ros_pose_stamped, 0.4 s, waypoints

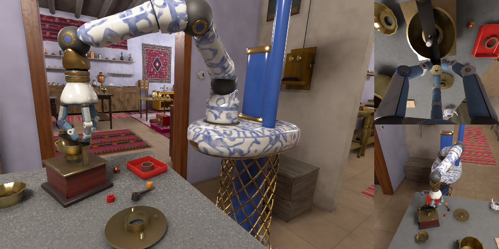R 602 27 976, -1 2 -100, -95 30 1, 22, tips 0 -18 146, 17 9 146, -17 10 147. Base. Camera 641 644 1140, -52 -83 -22, -85 53 4
pose: {position: {x: 0.6021, y: 0.0275, z: 0.9757}, orientation: {x: -0.591, y: 0.806, z: 0.008, w: 0.002}}
gripper: {position: 0.0218}
thumb: {thumb_x: 0.0000, thumb_y: -0.0180, thumb_z: 0.1464}
index: {index_x: 0.0168, index_y: 0.0092, index_z: 0.1460}
middle: {middle_x: -0.0167, middle_y: 0.0100, middle_z: 0.1465}
base: {forward: 0.0000, left: 0.0000, turn_left: 0.000}

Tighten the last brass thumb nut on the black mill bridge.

pose: {position: {x: 0.6025, y: 0.0274, z: 0.9747}, orientation: {x: -0.592, y: 0.806, z: 0.008, w: 0.001}}
gripper: {position: 0.0292}
thumb: {thumb_x: 0.0000, thumb_y: -0.0221, thumb_z: 0.1465}
index: {index_x: 0.0201, index_y: 0.0118, index_z: 0.1462}
middle: {middle_x: -0.0206, middle_y: 0.0117, middle_z: 0.1467}
base: {forward: 0.0000, left: 0.0002, turn_left: 0.000}
